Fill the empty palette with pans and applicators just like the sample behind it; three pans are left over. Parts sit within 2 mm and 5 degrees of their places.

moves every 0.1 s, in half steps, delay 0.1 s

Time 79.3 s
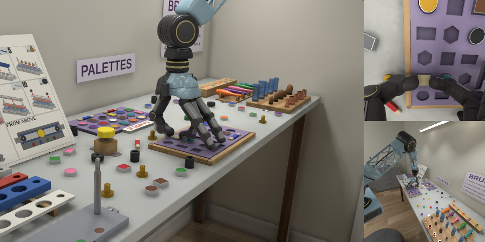C517 R501591515505600497586495449017t500478658i530616664m500518660r470616665e573443556

Rt500501500m500499500
R500498500t500499500m500499500
R500496500m500501500
R500494500
R500488500t500498500i500503498m500503500r500503498
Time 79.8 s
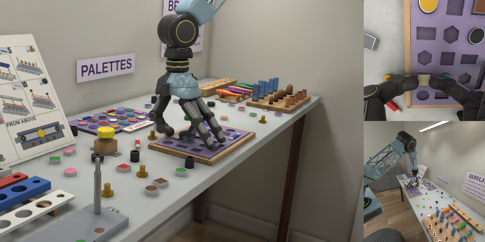C517 R501590515505600497586495449017t500478658i530616664m500518660r470616665e573442556

R499480499t500499500i500506496r500506495
R489466489500502500500t500498500i500506495m500504500r500506495
R476456473500504500500i500504496r500505496
R457450453500506500500i500504496
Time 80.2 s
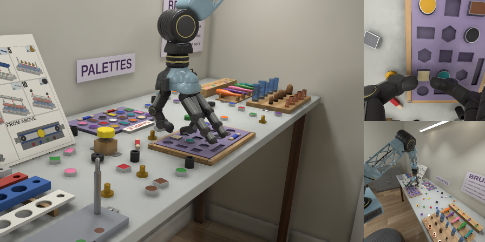C517 R500586514504600497586495449022t500476658i530621660m500521660r470619662e574441555

R443448438500506500500i500503497
R435454427500506500500i500503497r500502498
R432462424500506500500i500503497
R430474423500506500500i500506495
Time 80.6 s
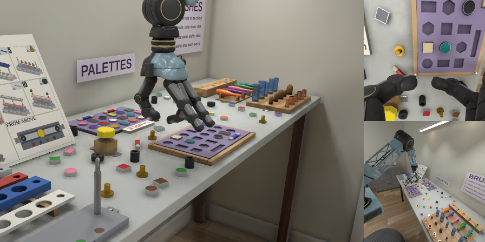C517 R489576503504600497584495445024t500475658i530619662m500523660r470624658e571441548

R428482423500506500500
R428492420500506500500i500505496
R425498420501508501500i500503497
R428506420500508503500
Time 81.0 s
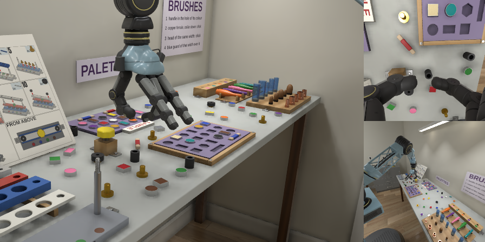C517 R475572487505600497581494442025t500475658i530623658m500523660r470624657e562449537

R428514420500506503500
R429522424499506501500
R429530424501506501500
R432540427500508503500
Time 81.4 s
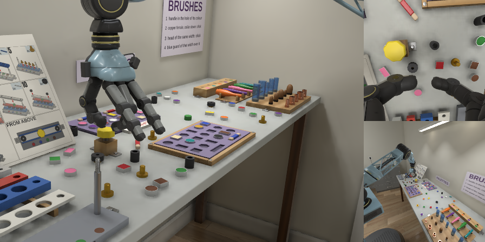C517 R460574471505600496578494438025t500475658i530625657m500523660r470624657e553463524

R436548428500506503500
R450550446500506503500
R464544463
R482524481500502503500
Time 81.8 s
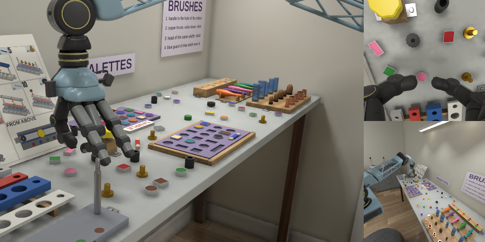C517 R448583458505600496575494434025t500475658i530625657m500523660r470624657e545483508

hold
R500500500
hold
hold
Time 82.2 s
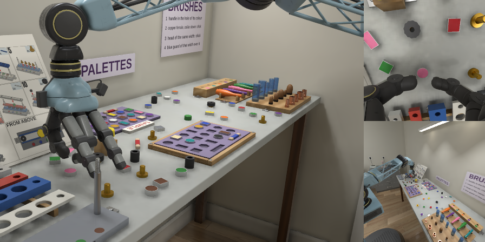C517 R445586455504600496575495434025t500475658i530625657m500523660r470624657e544487505

R500518500
R499534501
R500540500
R499526501
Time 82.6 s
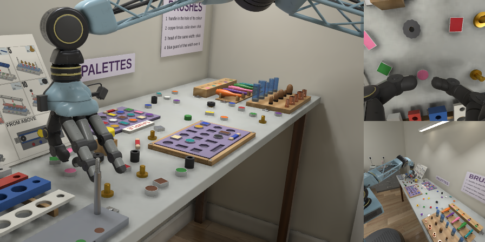C517 R445590455504600496575495434025t500475658i530625657m500523660r470624657e544489505

R500512500
hold
hold
R501498501t500502500m500498499
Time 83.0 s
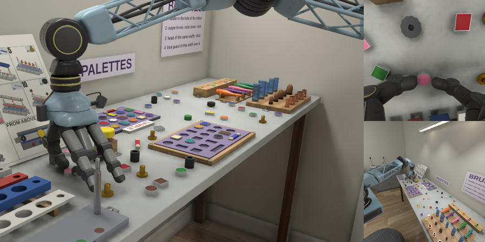C517 R445593455504600496575495434025t500475658i530625657m500523660r470624657e543491504

Rt500505500m500494499
Rm500495500
Rt500504500m500495500
Rt500499500i500499501m500499499
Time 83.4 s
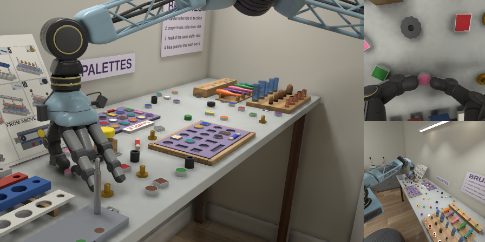C517 R445593455504600496575495434018t500478658i530625657m500520660r470624657e543491504

Rt500499499i500496504m500498498r500496503
Ri500494505r500494505
Rt500501499m500498499r500494505
Rm500498500r500495504
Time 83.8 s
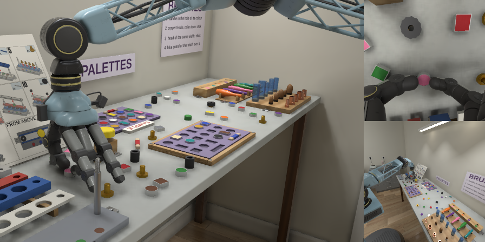C517 R445593455504600496575495434018t500477658i530622660m500519659r470621660e543491504

Ri500497502
Ri500497502
Rr500499501
R500498500
